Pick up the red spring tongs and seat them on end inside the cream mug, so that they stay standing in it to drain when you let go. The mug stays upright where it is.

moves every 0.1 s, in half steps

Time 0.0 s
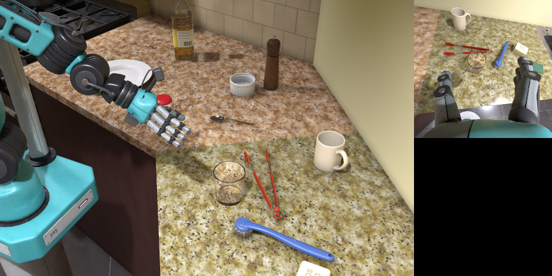C537 R482644455582557492507476403106t500436622i519562623m500562623r481562623

hold
R510500502500498502500t500503500i500496500m500496500r500496500
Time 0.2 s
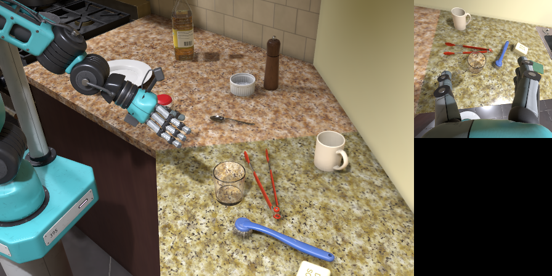C537 R482644455582557492507476403106t500436622i519562623m500562623r481562623

R524500504498496501500t500507500i500493500m500493500r500493500
R537504507494492509500t500510500i500490500m500490500r500490500
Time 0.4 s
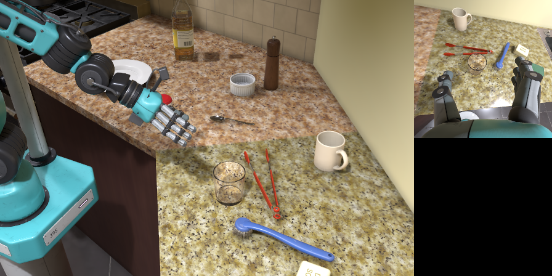C537 R485644456581558493510475404101t500441622i519557624m500557624r481557624

R551506509489484518500t500511499i500490499m500490499r500490499
R560508509486474523500t500509499i500490499m500490499r500490499
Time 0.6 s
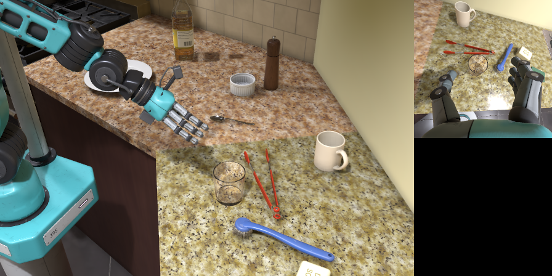C537 R491645457576565496519472406088t500447622i519550623m500550623r481550623

R558510508483468529500t500508500i500489500m500489500r500489500
R555512510482462531500t500506500i500489500m500489500r500489500
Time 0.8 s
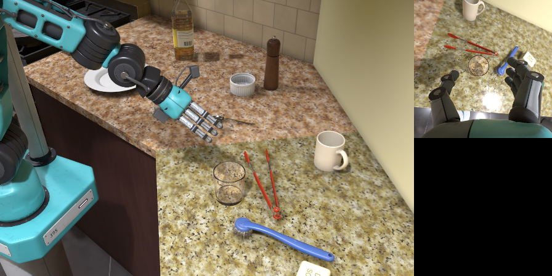C537 R498647458568573501534468412078t500451622i519544623m500544623r481544623

R554514507483460529500t500506500i500494500m500494500r500494500
R552518505483458529500t500507500i500495500m500495500r500495500
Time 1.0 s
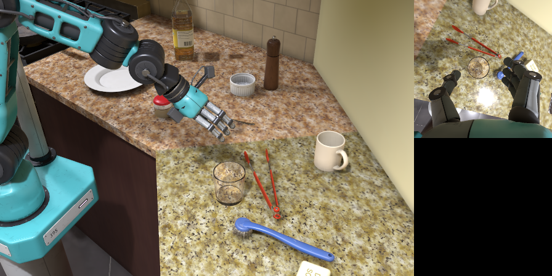C537 R504649459559580506552468421071t500454622i519540623m500540623r481540623

R552522507485456527500t500508499i500497500m500497500r500497500
R554524507489456526500t500501500
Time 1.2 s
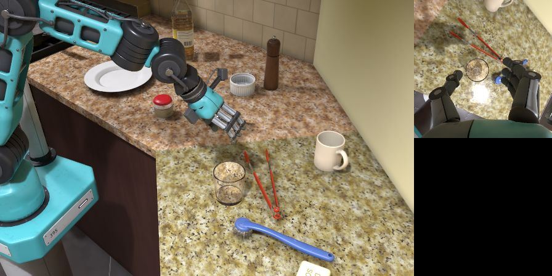C537 R509651460549587510568470433066t500458622i519538623m500538623r481538623

R553526509492456525500t500511500i500491500m500491500r500491500
R554530507494454525500t500500499i500499500m500499500r500499500
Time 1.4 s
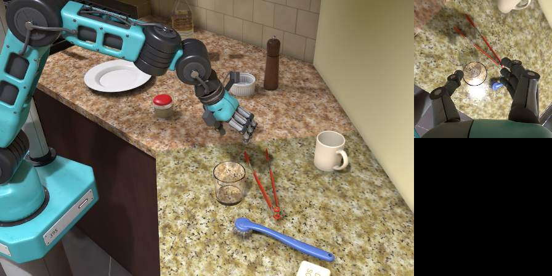C537 R515654461538591515581476446060t500460622i519535623m500535623r481535623

R552534507496452524500t500503500
R552538507498450518500
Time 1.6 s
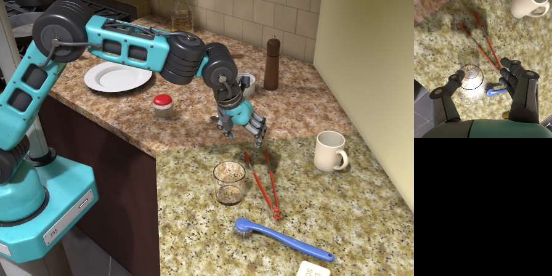C537 R521658462526594520591483463060t500460622i519536623m500536623r481536623

R552540507501450511500t500501500
R549548508504450501500
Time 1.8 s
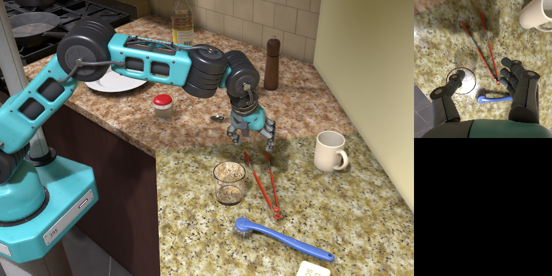C537 R526663463518595525597486481061t500461622i519536623m500536623r481536623

R546554507504450493500
R541558510505458489500
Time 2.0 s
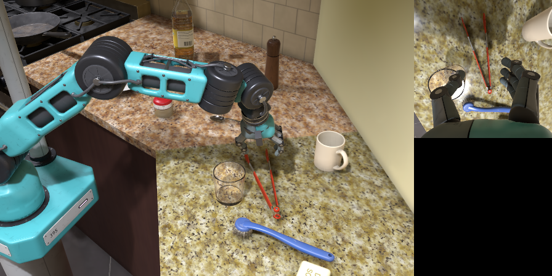C537 R530668463517594529599484496060t500461622i519537623m500537623r481537623

R538566512504468491500
R530562512501480494500
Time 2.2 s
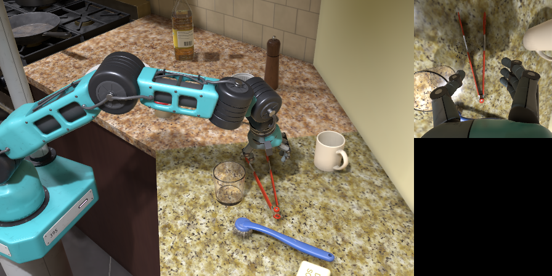C537 R535677465516593533598480510060t500461622i519537623m500537623r481537623

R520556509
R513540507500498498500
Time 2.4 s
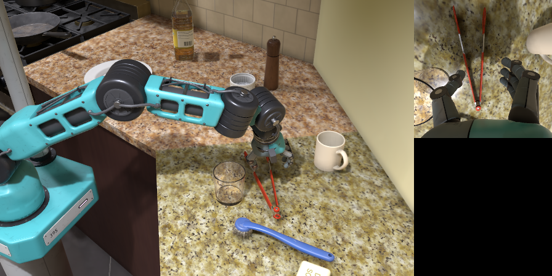C537 R537683466516593533597480512060t500461622i519537623m500537623r481537623

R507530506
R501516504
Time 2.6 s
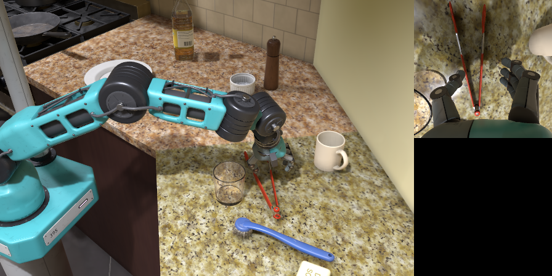C537 R537685467516593533597479512060t500461622i519537623m500537623r481537623

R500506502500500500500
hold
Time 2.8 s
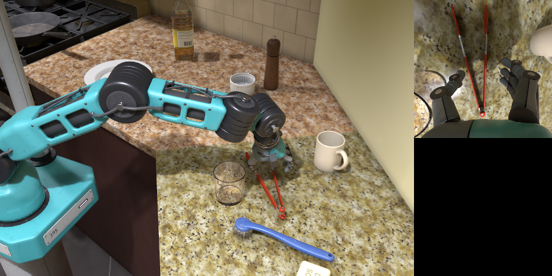C537 R537686467516593533597479512060t500461622i519537623m500537623r481537623

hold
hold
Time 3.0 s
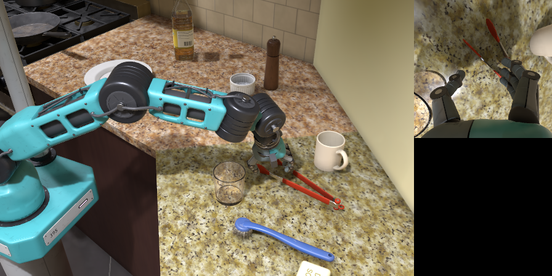C537 R537686467516593533597479512060t500461622i519537623m500537623r481537623

hold
hold
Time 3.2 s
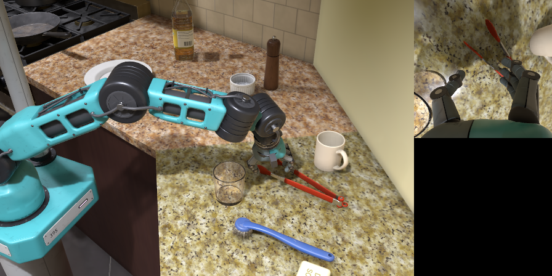C537 R537686467516593533597479512060t500461622i519537623m500537623r481537623

R506500500494496499500t500503500i500497500m500497500r500497500
R515500498489490495500i500499500m500499500r500499500
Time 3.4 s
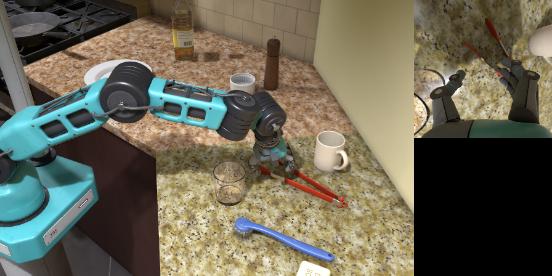C537 R538686467516594531596478515059t500462622i519536623m500536623r481536623

R524500496481482493500t500512499i500494500m500494500r500494500
R533498494474476489500t500502500i500498500m500498500r500498500
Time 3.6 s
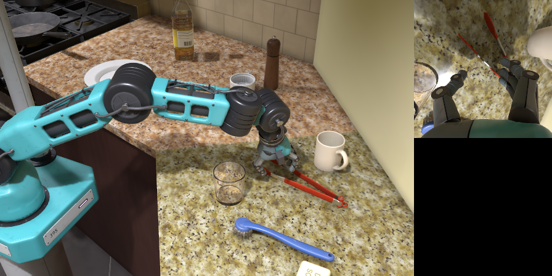C537 R541686466517595524594477525052t500467622i519534623m500534623r481534623

R538500495468474486500t500506500i500496500m500496500r500496500
R541500494465472485500t500498500i500499500m500499500r500499500
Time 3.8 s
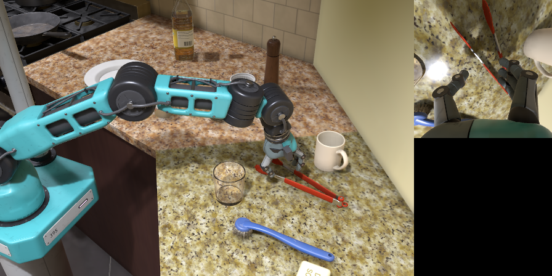C537 R546686465520597515590476537050t500468622i519532623m500532623r481532623

R541500494464470487500
R541500494464470487500t500498500
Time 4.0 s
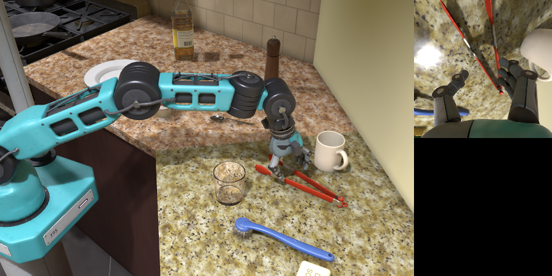C537 R550686464524597504583478551050t500467622i519532623m500532623r481532623

R539504493467472485500
R539508493467472485500
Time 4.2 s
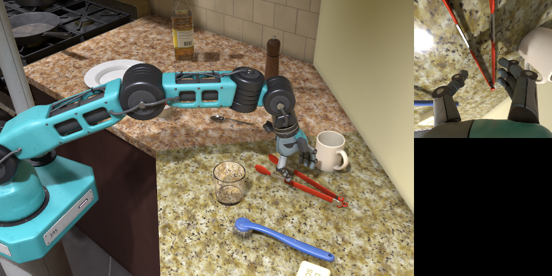C537 R555686463529596495576480562051t500467622i519532623m500532623r481532623

R537518493470476488500
R530530495477482492500
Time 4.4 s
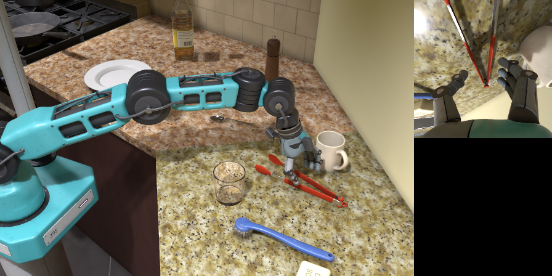C537 R558689462533594488570484570051t500466622i519532623m500532623r481532623

R520536495487490495500
R511538497495496497500
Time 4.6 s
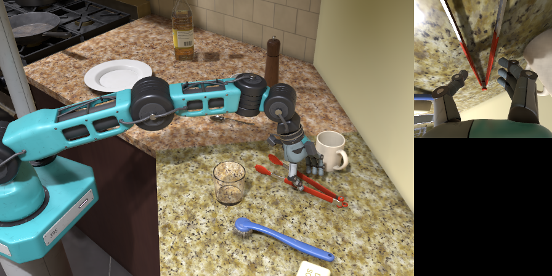C537 R560693461535593485567486573051t500466622i519532623m500532623r481532623

R507528498
R504518499
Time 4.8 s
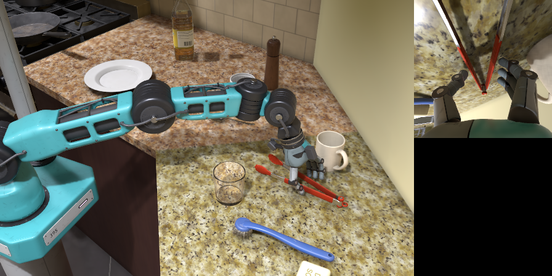C537 R561695461535592485567486573051t500466622i519532623m500532623r481532623

R500510500
hold
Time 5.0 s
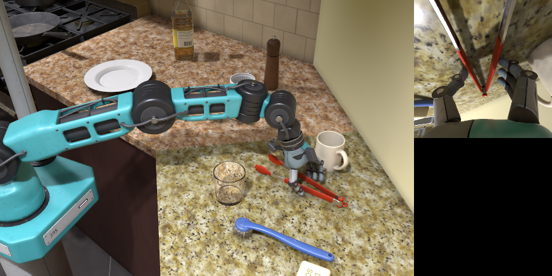C537 R561696461535592485567486573051t500466622i519532623m500532623r481532623

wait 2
Rt500502500i500498500m500498500r500498500
Rt500505500i500495500m500495500r500495500
hold
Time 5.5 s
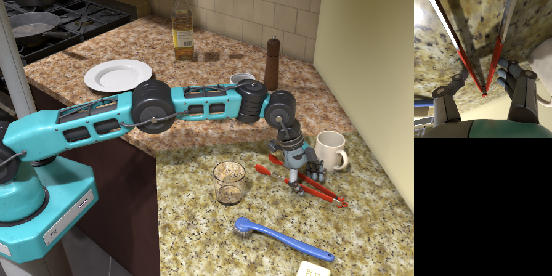C537 R561696461535592485567486573048t500468622i519531623m500531623r481531623

Rt500505500i500495500m500495500r500495500
Rt500505500i500495500m500495500r500495500
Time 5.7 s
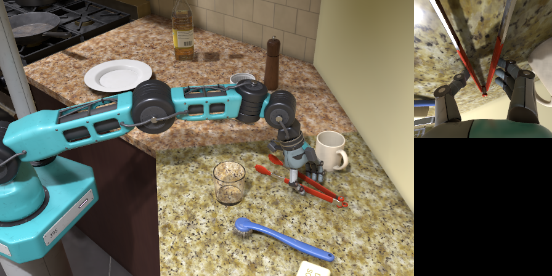C537 R561696461535592485567486573041t500471622i519527623m500527623r481527623

Rt500505500i500495500m500495500r500495500
Rt500505500i500495500m500495500r500495500
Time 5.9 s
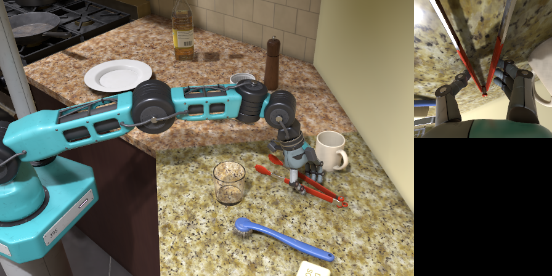C537 R561696461535592485567486573035t500474622i519524623m500524623r481524623

Rt500505500i500495500m500495500r500495500
Rt500500499i500500499m500495500r500495500
Rt500499500m500500499r500495500
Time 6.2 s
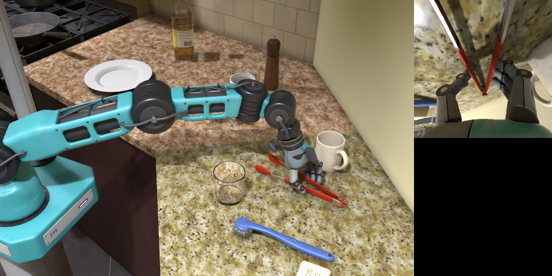C537 R561696461535592485567486573034t500473622i519524623m500522624r481521623

Rt500506498i500496499m500497499r500498499
Rt500519495i500490498m500492498r500494498
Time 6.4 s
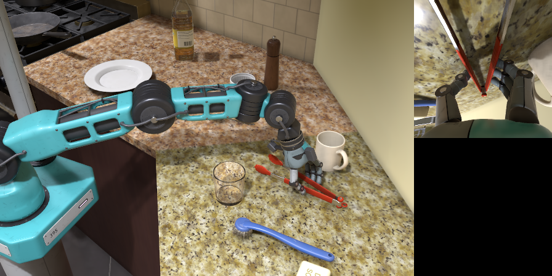C537 R561696461535592485567486573033t500474622i519523623m500522623r481520623

Rt500528489i500485496m500486496r500489496
Rt500529488i500485496m500485496r500486496
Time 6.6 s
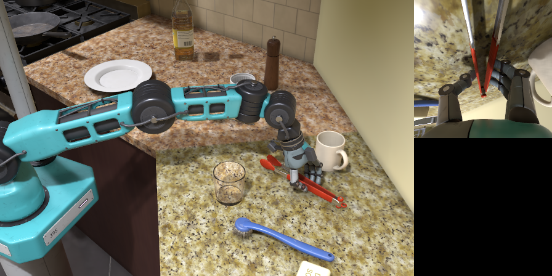C537 R561696461535592485567486573015t500486619i519517621m500516622r481516622

Ri500485496m500485495r500485495
Rt500515494i500487497m500486496r500486496
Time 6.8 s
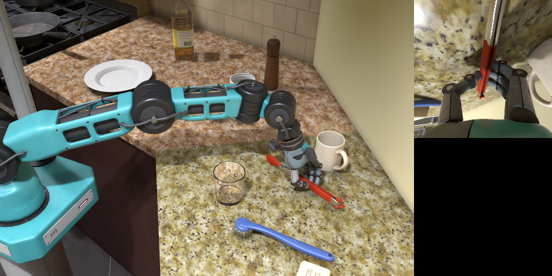C537 R561696461535592485567486573007t500491617i519513621m500513621r481512621

Ri500487496r500486495
Rt500509497i500490497m500490497r500489497
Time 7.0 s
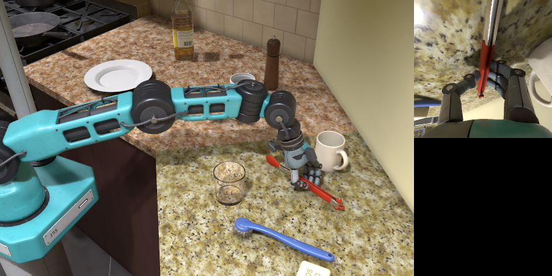C537 R561696461535592485567486573006t500490618i519512621m500511621r481510621

Rt500508498i500493498m500492498r500492498
Rt500510496m500494498r500494498
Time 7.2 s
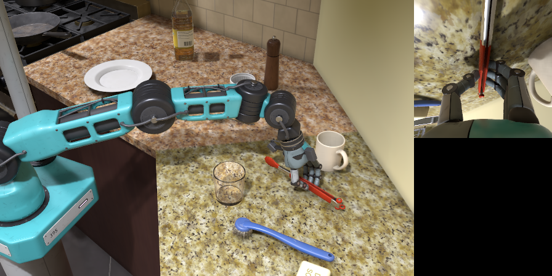C537 R561696461535592485567486573007t500488619i519511621m500510622r481510622

Rt500512495i500493498m500493498r500492498
hold
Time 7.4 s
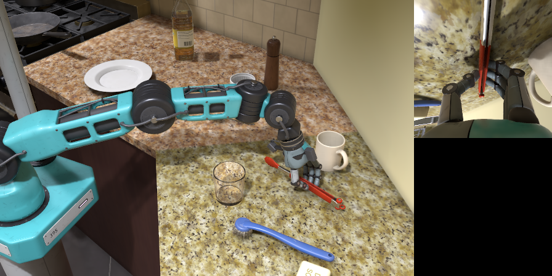C537 R561696461535592485567486573007t500489619i519511622m500510622r481510622

hold
R498486500t500514494i500492497m500492497r500491496
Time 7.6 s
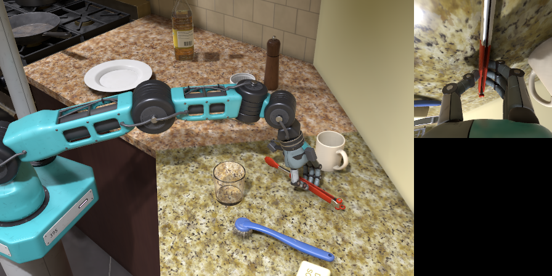C537 R561696461535592485567486573007t500488620i519511622m500510622r481509622

R494468499
R488448499
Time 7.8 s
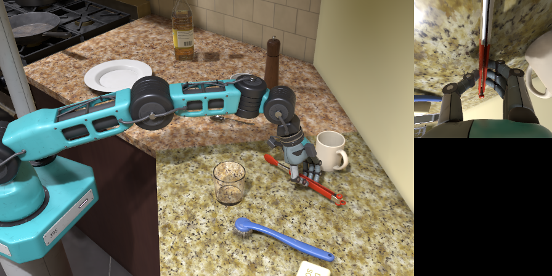C537 R560692461535592485567486573007t500488620i519511622m500510622r481509622

R482430500500500498500
R475406502500498490500t500515493i500491496m500491496
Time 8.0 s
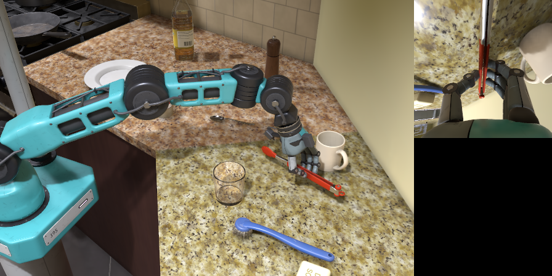C537 R558683461537592485567485573007t500488620i519511622m500510622r481509622

R473392501499496481500t500518492i500489496m500490496r500490496
R480392505496490468500t500520490i500488495m500488495r500488495
